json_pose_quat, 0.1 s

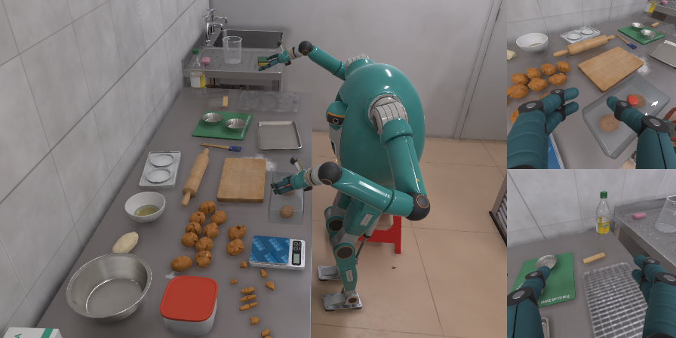R 396 -600 270, 82 -32 -47, -37 -93 -1, 122, tips 0 -70 146, 12 69 147, -12 69 147. L 387 349 186, 59 -57 -58, -70 -72 0, 40, tips 0 31 145, 12 -26 146, -12 -26 146. Base. Camera 507 1561 1078, -2 -83 -56, -100 2 -1
{"right": {"position": [0.396, -0.600, 0.270], "rotation": [0.091, 0.841, -0.164, 0.508], "gripper": 0.122, "thumb": [0.000, -0.070, 0.146], "index": [0.012, 0.069, 0.147], "middle": [-0.012, 0.069, 0.147]}, "left": {"position": [0.387, 0.349, 0.186], "rotation": [0.172, 0.822, -0.336, 0.427], "gripper": 0.040, "thumb": [0.000, 0.031, 0.145], "index": [0.012, -0.026, 0.146], "middle": [-0.012, -0.026, 0.146]}, "base": [0.000, 0.000, 0.000]}

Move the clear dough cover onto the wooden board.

{"right": {"gripper": 0.121, "thumb": [0.000, -0.070, 0.145], "index": [0.012, 0.068, 0.146], "middle": [-0.012, 0.068, 0.146]}, "left": {"position": [0.372, 0.315, 0.174], "rotation": [0.200, 0.798, -0.397, 0.407], "gripper": 0.044, "thumb": [0.000, 0.032, 0.146], "index": [0.012, -0.031, 0.146], "middle": [-0.012, -0.031, 0.146]}}
